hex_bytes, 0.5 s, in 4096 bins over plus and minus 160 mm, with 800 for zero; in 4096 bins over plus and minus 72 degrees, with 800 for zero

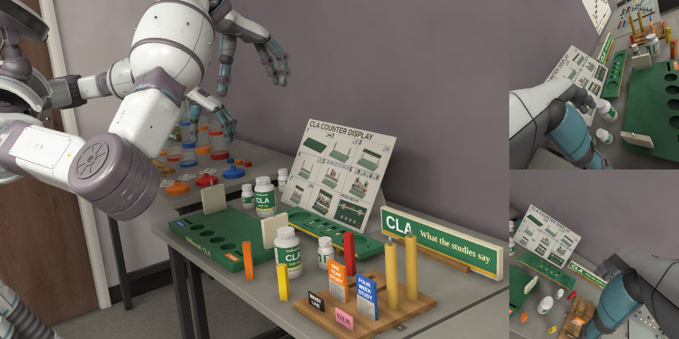R -31 217 1355, 1 100 0, 86 0 52, 119, tips 21 -14 152, 30 130 154, 6 130 155. L -191 478 1975, 0 100 0, -93 0 36, 104, tips 21 4 154, 34 -120 155, 9 -120 154. Base. Camera 744, -3 29 96, 99 10 0

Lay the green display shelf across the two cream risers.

800800800800800800000800800800800800800800800800A362E5A6E7F680067E1BF800800800800800800800800800800800800
